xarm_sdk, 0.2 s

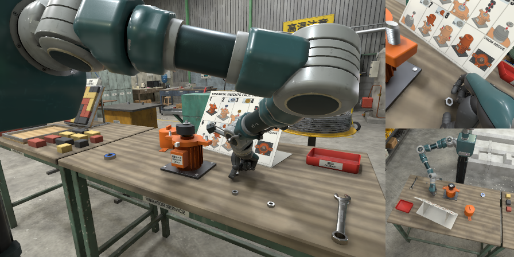R 518 -230 851, 0 21 -98, 100 -1 0, 26, tips 15 17 107, 17 73 108, 7 44 73, -10 40 63, -21 40 56. Base. Camera -140 -499 1190, 81 54 -23, 55 -83 -4
arm.set_servo_cartesian([517.7, -230.4, 850.7, 179.9, -12.2, 89.7])
arm.set_gripper_position(233)
arm.move_thumb(15.4, 16.8, 106.6)
arm.move_index(16.6, 72.7, 107.5)
arm.move_middle(6.6, 43.6, 73.0)
arm.move_ring(-9.6, 40.3, 62.7)
arm.move_little(-21.4, 40.0, 56.2)
base.move(0.0, 0.0, 0.0)

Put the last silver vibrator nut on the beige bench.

arm.set_servo_cartesian([517.9, -228.2, 881.4, 179.8, -12.3, 89.8])
arm.set_gripper_position(237)
arm.move_thumb(16.5, 17.5, 106.0)
arm.move_index(16.1, 74.7, 107.4)
arm.move_middle(6.6, 43.8, 73.3)
arm.move_ring(-9.6, 40.2, 64.7)
arm.move_little(-21.4, 39.9, 57.9)
